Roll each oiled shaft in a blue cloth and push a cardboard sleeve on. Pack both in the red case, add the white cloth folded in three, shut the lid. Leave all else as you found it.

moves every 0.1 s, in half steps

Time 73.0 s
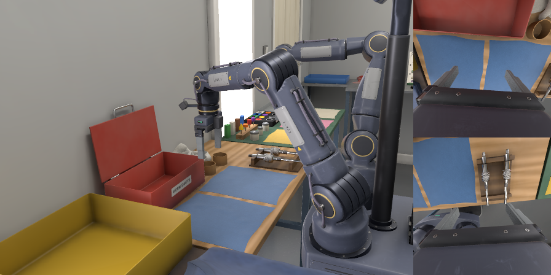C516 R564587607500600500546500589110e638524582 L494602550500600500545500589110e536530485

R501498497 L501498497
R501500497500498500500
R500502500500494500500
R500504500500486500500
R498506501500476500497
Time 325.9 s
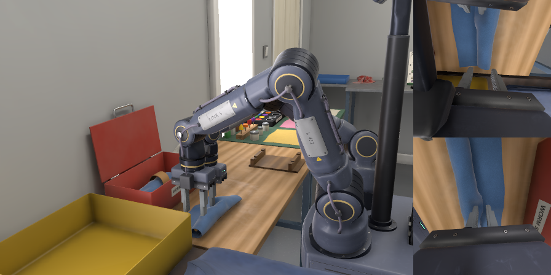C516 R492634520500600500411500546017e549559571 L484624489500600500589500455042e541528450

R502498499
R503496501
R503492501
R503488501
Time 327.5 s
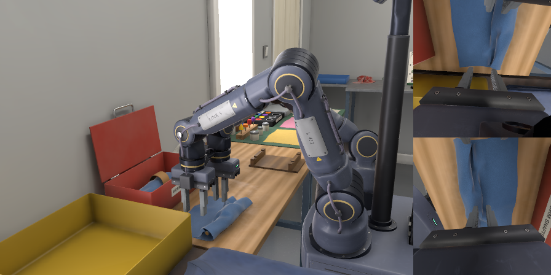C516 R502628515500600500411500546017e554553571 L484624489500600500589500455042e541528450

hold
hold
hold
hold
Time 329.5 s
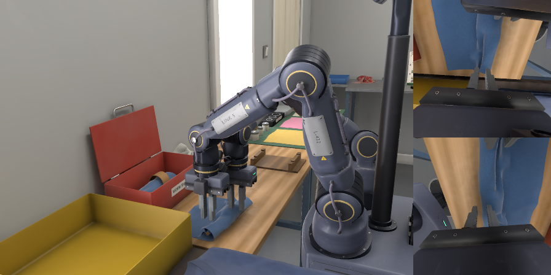C516 R513632509501600500411501546021e556550570 L492628487500600500589500455013e546526448

R503504501
hold
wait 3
R497504504 L504498500
R494504505
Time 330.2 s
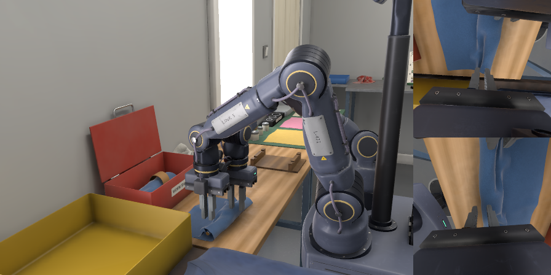C516 R513632509500600500411500546021e556550570 L493628487500600500589500455011e546526448

R489504508 L506500499
R487504509 L508500498
R485504510 L510500497
R483504511 L510500497
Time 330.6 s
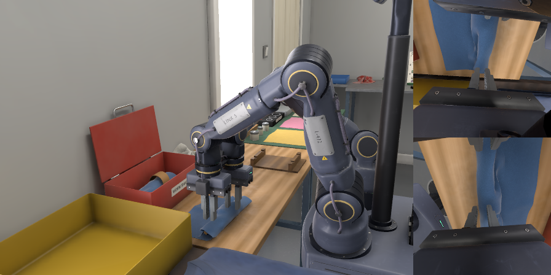C516 R510632511500600500411500546021e555551571 L494628486500600500589500455011e547526448

R485504510 L510500497
R483508511 L508500498
R483510511 L509500500
R485510510 L509502500
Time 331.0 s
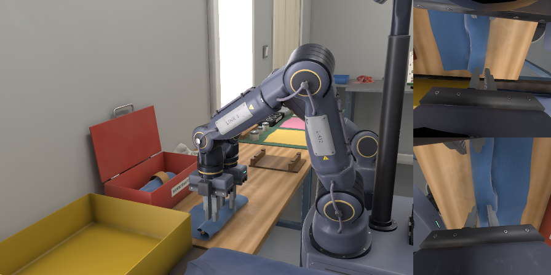C516 R506632513500600500411500546021e554552571 L495628486500600500589500455011e548526447

R487510509 L510500497
R489508508 L510500497
R489504508 L510500497
R487500509 L508502498
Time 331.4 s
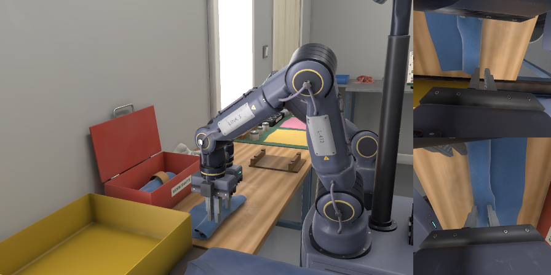C516 R503633514500600500411500546021e553554571 L497629485500600500589500455011e549526447

R486500512 L504508500
R484500513 L503514501
R482500514 L503516501
R484502513 L503518501
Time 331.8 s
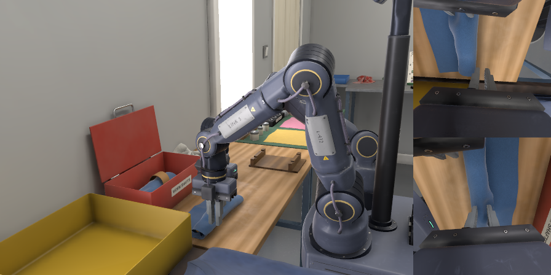C516 R500632516501600499411501546021e552555571 L497632485500600500589500455011e548526447

R483504511e491514505 L503518501
R483504511 L503518501
R484504513 L503518501
R485504510 L503518501
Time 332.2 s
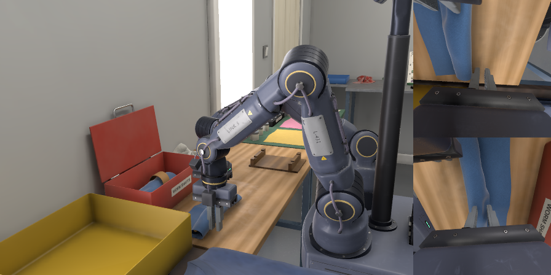C516 R496632518501600500411501546021e551557571 L497635485500600500589500455011e545527448

R483506511 L503516501
R483508511 L502510499
R487508509 L502504499
R492508506
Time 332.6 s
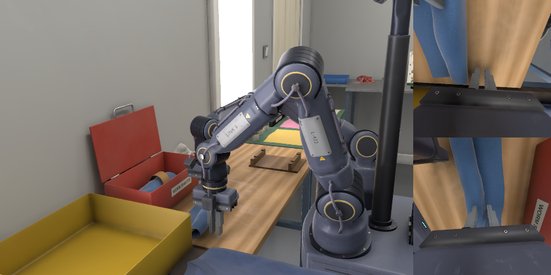C516 R492632520501600499411501546021e549559571 L497638485500600500589500455011e543527449

hold
hold
hold
L497500504
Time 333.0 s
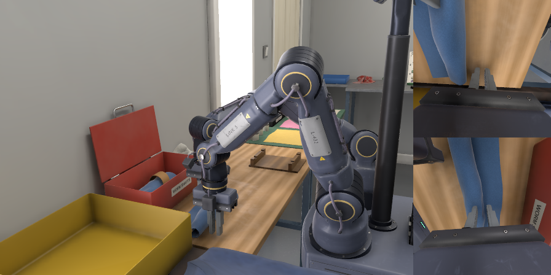C516 R491632520500600500411501546021e549559571 L497639485500600500589500455011e543527449

L493500508
L488502511
L484502513
L481502512
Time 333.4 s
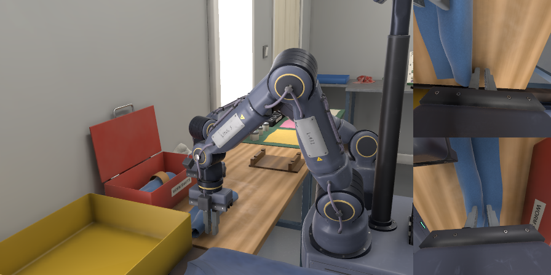C516 R491632520500600500411501546021e549559571 L494639487500600500589500455011e540528450

L481502512
L487500509
L490500507
L496500505
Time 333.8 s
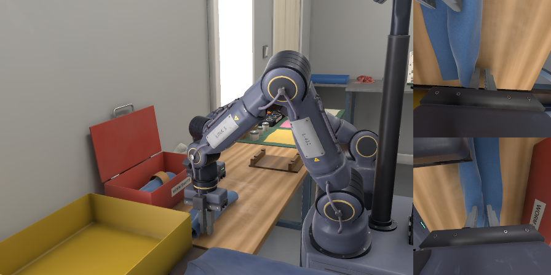C516 R491632520500600500411501546021e549559571 L491640489500600500589500455011e537529452

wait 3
R504504500 L503498501
R503502501
R503500501
R503498501
